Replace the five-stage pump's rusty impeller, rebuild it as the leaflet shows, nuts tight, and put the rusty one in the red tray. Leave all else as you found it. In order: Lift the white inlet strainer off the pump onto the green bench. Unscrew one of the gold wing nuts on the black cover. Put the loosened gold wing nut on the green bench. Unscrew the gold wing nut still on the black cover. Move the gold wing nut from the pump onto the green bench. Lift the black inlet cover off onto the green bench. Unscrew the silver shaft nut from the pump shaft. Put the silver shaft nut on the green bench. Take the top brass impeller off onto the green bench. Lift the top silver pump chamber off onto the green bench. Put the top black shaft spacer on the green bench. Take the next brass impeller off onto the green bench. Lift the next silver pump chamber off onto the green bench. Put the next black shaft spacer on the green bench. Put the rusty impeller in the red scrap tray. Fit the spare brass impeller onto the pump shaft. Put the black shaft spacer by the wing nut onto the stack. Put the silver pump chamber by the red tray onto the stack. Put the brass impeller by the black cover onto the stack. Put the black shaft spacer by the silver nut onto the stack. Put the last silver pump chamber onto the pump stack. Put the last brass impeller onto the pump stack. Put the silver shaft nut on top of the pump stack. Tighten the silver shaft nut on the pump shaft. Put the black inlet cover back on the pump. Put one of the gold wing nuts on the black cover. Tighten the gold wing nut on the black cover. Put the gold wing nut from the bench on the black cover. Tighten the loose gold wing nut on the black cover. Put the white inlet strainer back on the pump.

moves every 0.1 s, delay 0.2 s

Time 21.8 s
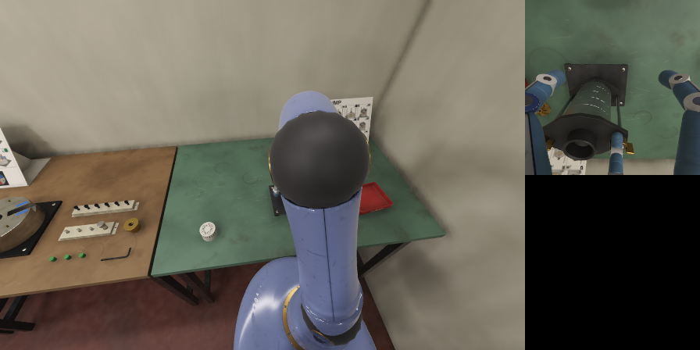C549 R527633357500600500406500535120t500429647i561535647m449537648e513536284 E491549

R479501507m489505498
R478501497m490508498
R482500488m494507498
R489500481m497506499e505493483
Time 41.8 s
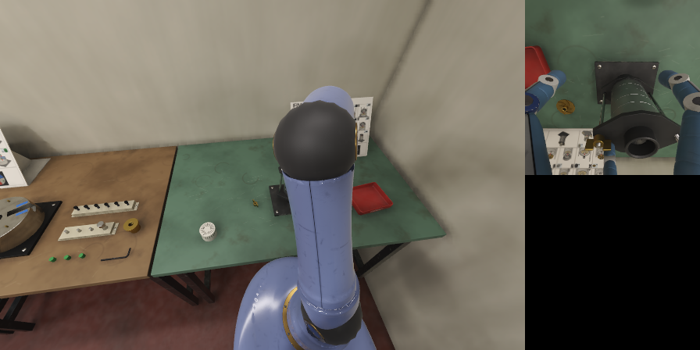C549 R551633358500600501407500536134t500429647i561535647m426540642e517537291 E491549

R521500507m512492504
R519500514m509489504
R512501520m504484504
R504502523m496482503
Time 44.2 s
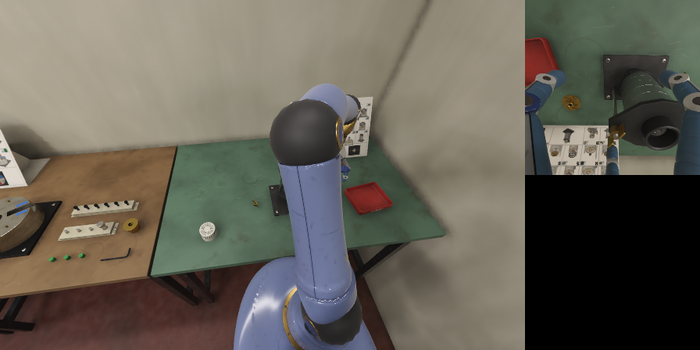C549 R554633366500600500407500536134t500429647i561535647m427542642e515542301 E491549

R498500481
R505499483
R506500489
hold
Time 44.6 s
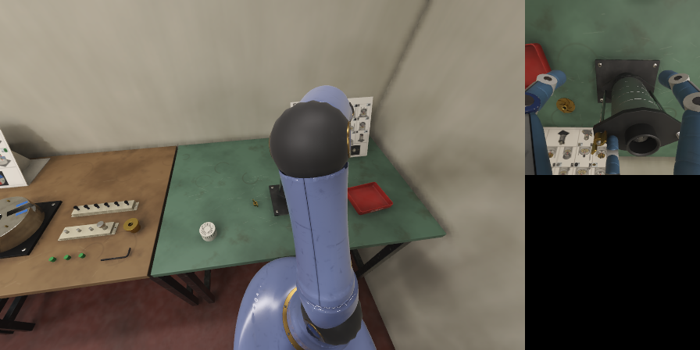C549 R550633361500600501407500536126t500429647i561535647m438536647e515539293 E491549

Rm501498500
hold
R501499499m502497501
R504499498m502496501
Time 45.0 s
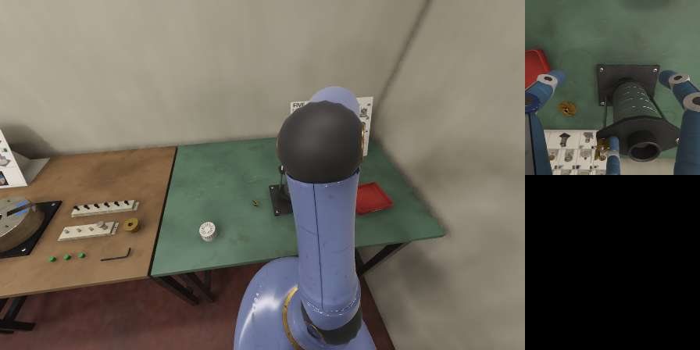C549 R551633358500600501407500536127t500429647i561535647m437538646e517537291 E491549

R509500496m503496501
R512500496m503495501
R513500499
R513500503m503494501
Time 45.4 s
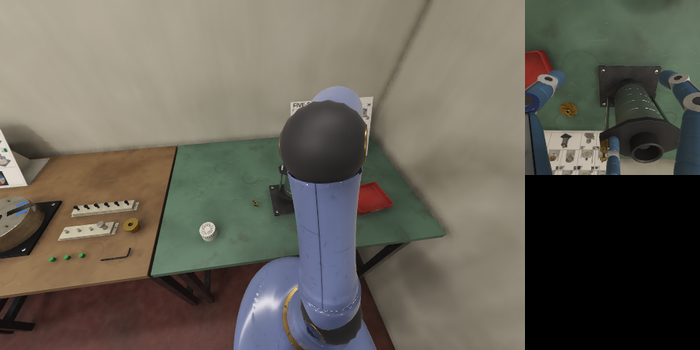C549 R553633357500600500407499536126t500429647i561535647m438538646e517537291 E491549

R513500507
R511500512m499495500
R508500517e494510520
R501500519m495497500
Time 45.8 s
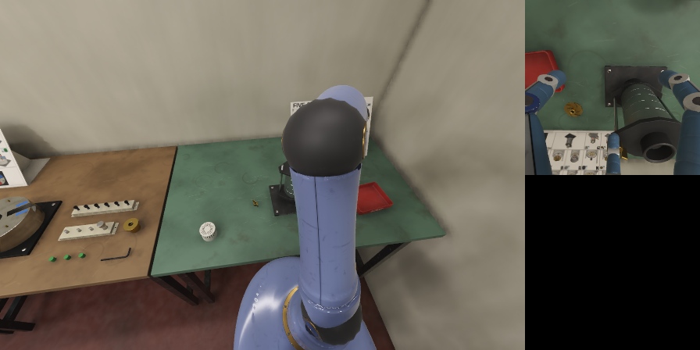C549 R558633358500600500406499535122t500429647i561535647m443535647e518538294 E491549

R493501519m494500499
R486501513m494502499
R482500506m495504499
R482500499m495505499
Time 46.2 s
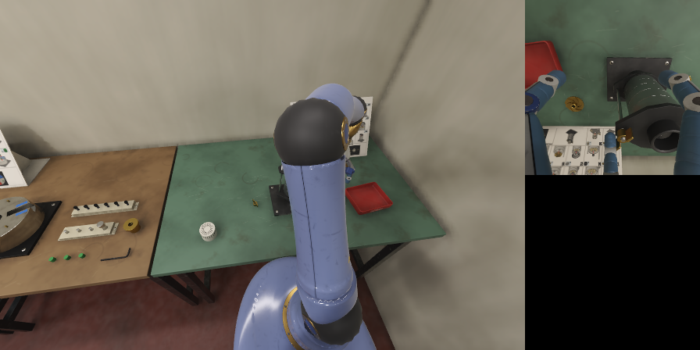C549 R557633365500600500407499536122t500429647i561535647m441529648e516542301 E491549

R485500493
R490500493m498505499
hold
Rm503504500
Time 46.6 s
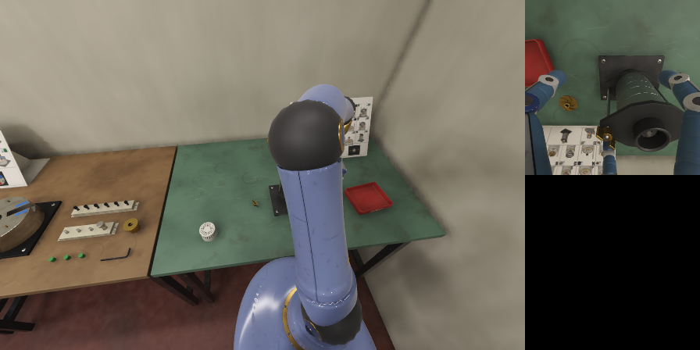C549 R551633365500600500407500536127t500429647i561535647m433531646e514541298 E491549

Rm505503500
Rm506503501
R498500495m507504501
R496500491m507504501
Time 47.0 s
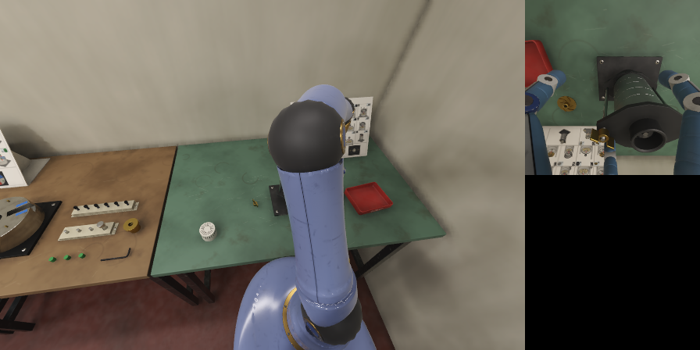C549 R550633364500600500407500536128t500429647i561535647m433534645e514540297 E491549

R497499488m508503501
R500499487m508501501
R504500487m507499501
R508500489m500497501
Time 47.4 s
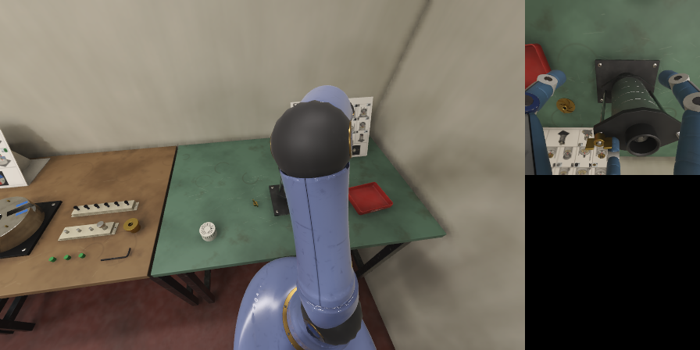C549 R549633361500600501407500536127t500429647i561535647m438539646e515539294 E491549

R513500492m497497501e502499499
R517499495m497498500
R518500502
R516500509
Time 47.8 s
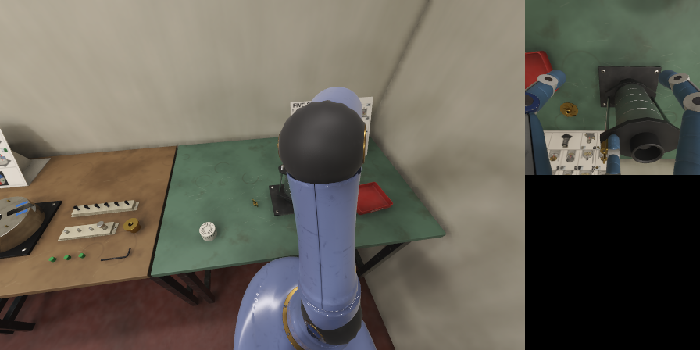C549 R554633356500600501407499536125t500429647i561535647m439536647e517537291 E491549

R511500515
R504500517
R497500517
R492500514
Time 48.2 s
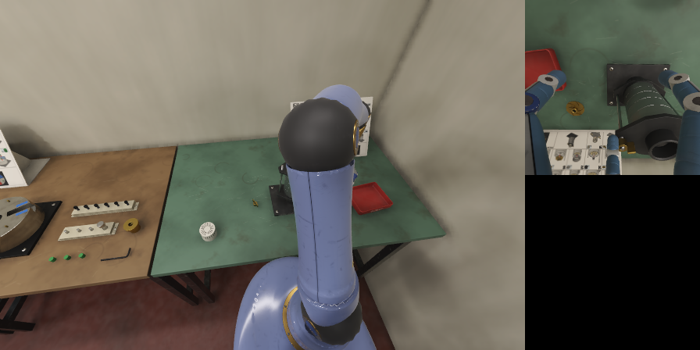C549 R559633361499600500407499536125t500429647i561535647m439536647e517539296 E491549

R493499508
R497499503
hold
hold
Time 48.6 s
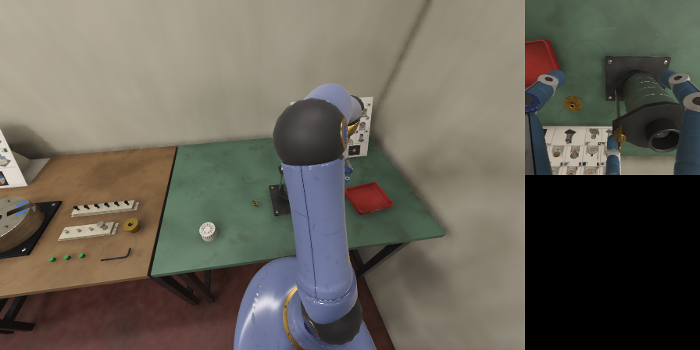C549 R557633365500600500407500536125t500429647i561535647m439536647e516542301 E491549

R502494500t500503500i498499500m502498500
R503488500t500509500i494496500m507495500
R503485500t500512500i490495500m510494500
R501486500i490495500m510494500
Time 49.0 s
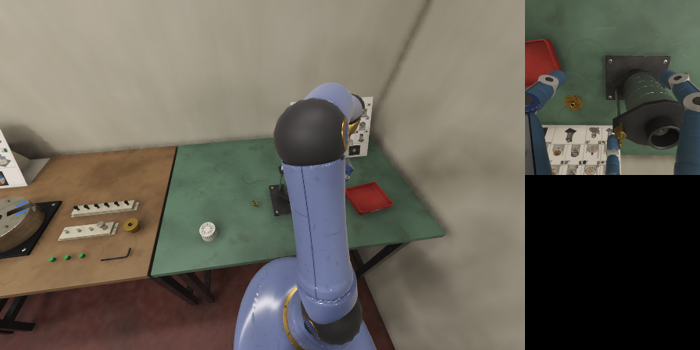C549 R557630366500600500407500536119t500433647i559534647m441534647e517541300 E491549

R499487503500498500500t500506500i490495500m510494500
R498489506500496500500t500504500i491494500m511494500
R496493509500494500500t500504500i490494500m511494500
R495497511500492500500t500506500i490494500m510494500e496505509
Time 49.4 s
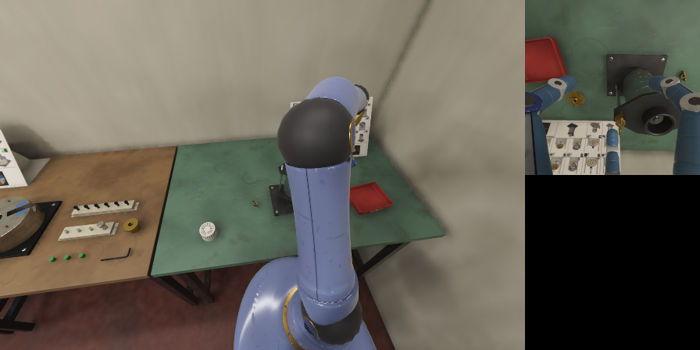C549 R557625367500600501406500533093t500443647i547527647m454526647e517540299 E491549

R495499512500491500500t500508500i490494500m510494500
R495499513500491500500t500509500i490494500m510494500
R495498512500491500500t500510500i489494500m510494500
R495498512500491500500t500512500i489494500m510494500
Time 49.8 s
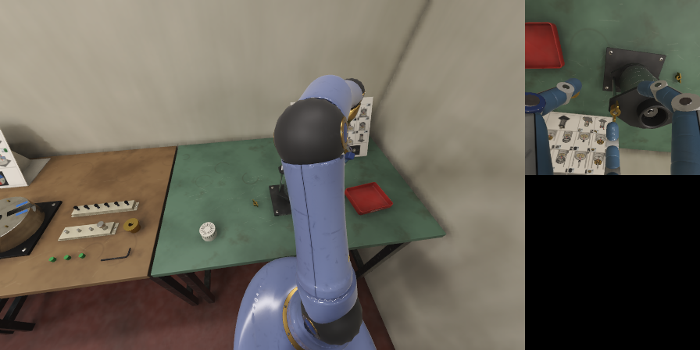C549 R555624372500600500402500522069t500452647i535520647m466519647e516542302 E491549

R495499512500491500500t500512500i495497500m504498500
R495499512500491500500t500513500i495497500m505497500
R495499511500492500500t500505499i493496498m506496498
R496499509501493500500t500518493i475485487m525486488
